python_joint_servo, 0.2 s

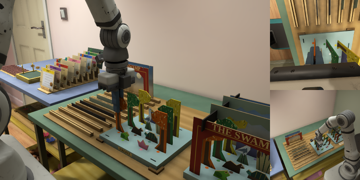R joints -12 21 127 1 31 -80, 457 90 109, 1 1 -100, 100 3 1, 3. Torso joints 475. Base. Camera 21 -421 411, 67 66 -34, 70 -71 -1
arm.servo_j([-0.217, 0.362, 2.222, 0.023, 0.547, -1.402])
arm.gripper.move(0.003)
torso.move(0.475)
base.move(0.000, 0.000, 0.000)

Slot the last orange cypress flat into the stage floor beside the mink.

arm.servo_j([-0.217, 0.363, 2.221, 0.023, 0.547, -1.402])
arm.gripper.move(0.016)
